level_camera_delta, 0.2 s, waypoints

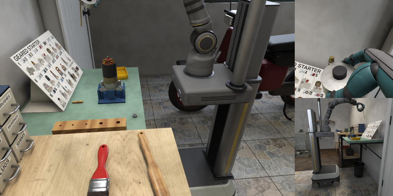R -277 135 1091, -46 79 -41, -89 -40 23, 63, tips 13 4 105, 20 80 107, 5 78 106. Base. Camera 1379, 0 53 85, 100 0 0

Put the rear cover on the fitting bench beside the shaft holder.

R484496437497489502485t501524498i498495501m501485499 B500500500
